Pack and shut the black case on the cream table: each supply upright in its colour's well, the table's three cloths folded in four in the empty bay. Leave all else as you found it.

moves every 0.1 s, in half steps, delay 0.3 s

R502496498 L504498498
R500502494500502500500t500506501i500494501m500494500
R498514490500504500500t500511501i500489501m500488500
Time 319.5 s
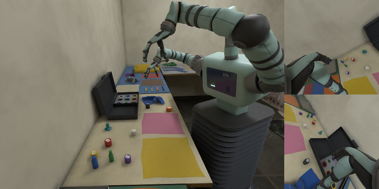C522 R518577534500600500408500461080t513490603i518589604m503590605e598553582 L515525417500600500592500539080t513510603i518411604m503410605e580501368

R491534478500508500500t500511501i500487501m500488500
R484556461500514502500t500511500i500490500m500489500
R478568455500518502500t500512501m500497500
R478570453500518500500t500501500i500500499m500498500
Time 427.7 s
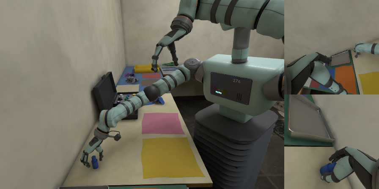C522 R443627376500600500417500445042t513512605i518566606m503567605e511576445 L520525375500600500583500556080t513510603i518411604m503410605e593501340

hold
Rt500507500i500494500m500495500
Rt500506500i500493500m500495500
Rt500506500i500493500m500495500
Rt500505500i500493500m500495500
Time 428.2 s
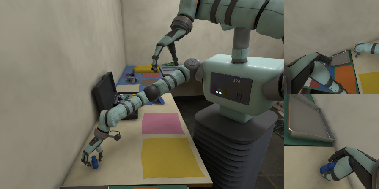C522 R443627376500600500417500445033t513517605i518562606m503563605e511577445 L520525375500600500583500556080t513510603i518411604m503410605e593501340

Rt500505500i500493500m500495500
Rt500503499i500497499m500499500
Rt500509497i499495498m501498499
Rt501514496i499492497m501497499
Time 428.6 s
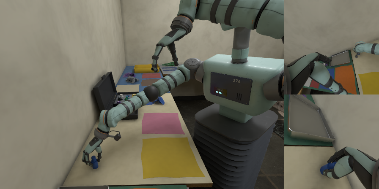C522 R443627376500600500417500445021t513523605i518555606m503557606e511577445 L520525375500600500583500556080t513510603i518411604m503410605e593501340

Rt501516495i499490497m500496498
Rm500495498
hold
Ri500490497
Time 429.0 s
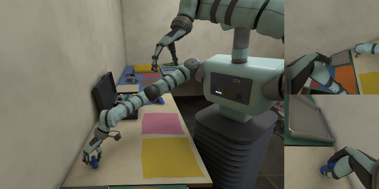C522 R443627376500600500417500445019t513524605i518554606m504557606e511577445 L520525375500600500583500556080t513510603i518411604m503410605e593501340

hold
hold
R504480502
R504462504
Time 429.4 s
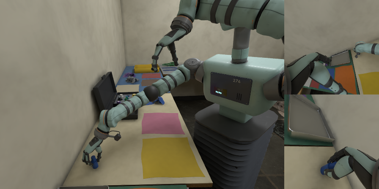C522 R443627376500600500417500445018t513525604i518554606m503557605e511577445 L520525375500600500583500556080t513510603i518411604m503410605e593501340

R506434506
R506412510500502500500
R507418536500506500500
R509440564500512500500
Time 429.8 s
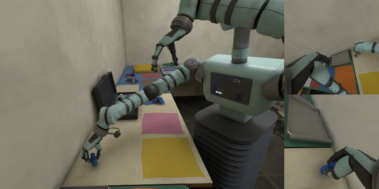C522 R443622376500600500417500445018t513525604i519553606m503557605e510576446 L520525375500600500583500556080t513510603i518411604m503410605e593501340

R511468584500516500500e485510583
R512488597500518498500
R514498601500520498500
R512498601500520498500
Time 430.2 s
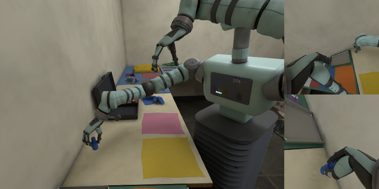C522 R444607386499600499413499450018t513525604i519553606m503557605e506574457 L520525375500600500583500556080t513510603i518411604m503410605e593501340

R512498601502520498500t502514496m500494498
R512498601502520498500
R512498601500520500500
R512498601500520500500
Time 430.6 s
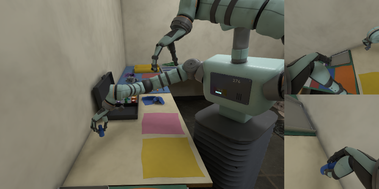C522 R447607408500600499407499463018t513525604i519553606m503557605e506577477 L520525375500600500583500556080t513510603i518411604m503410605e593501340

R512498601500520498500
R512498601502520498500
R512498601502520498500
R512498601500520500500
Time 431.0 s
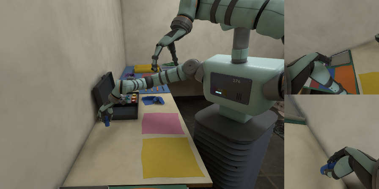C522 R449607429499600499403499477018t513525605i519553606m503557605e509577496 L520525375500600500583500556080t513510603i518411604m503410605e593501340

R512498599500520500500
R512496599502520498500
R512496601502520498500
R512498599500520500500
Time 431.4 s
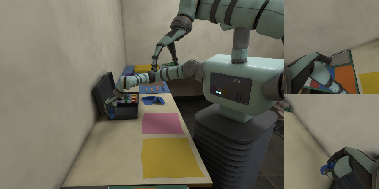C522 R451607451499600499400499492018t513525605i519553606m503557605e516572514 L520525375500600500583500556080t513510603i518411604m503410605e593501340

R512498601500520500500
R512496601502520500500
R512494599502520500500
R514496599502520500500
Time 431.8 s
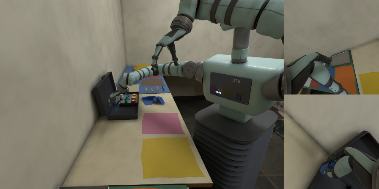C522 R453607473500600499400500507018t513525605i519553606m503557605e525562528 L520525375500600500583500556080t513510603i518411604m503410605e593501340

R514498599502520498500e541498532
R514498601502520498500
R514498603502520500500
R514500601502520500500
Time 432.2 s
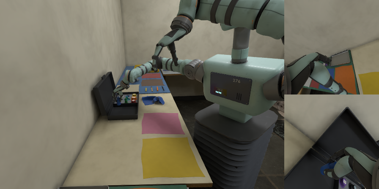C522 R455607495500600499402500522018t513525605i519553606m503557605e534552537 L520525375500600500583500556080t513510603i518411604m503410605e593501340

R514498599502520500500
R514498599502522500500
R512498599502522500500
R512498601500520500500
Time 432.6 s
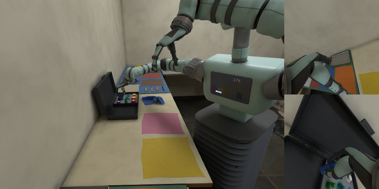C522 R457607517500600499407500536018t513525605i519553606m503557605e544556544 L520525375500600500583500556080t513510603i518411604m503410605e593501340

R514498599500520500500
R514498599502520500500
R512496599502520500500
R512498597502520500500
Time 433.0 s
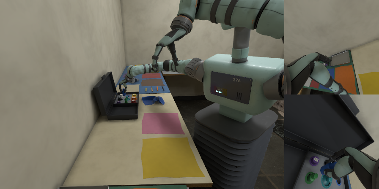C522 R459607539500600499414500550018t513525605i519553606m503557605e552559547 L520525375500600500583500556080t513510603i518411604m503410605e593501340

R512510593502518500500
R511522582502516500500
R508544552502510500500t503514496i498490497
R505560522
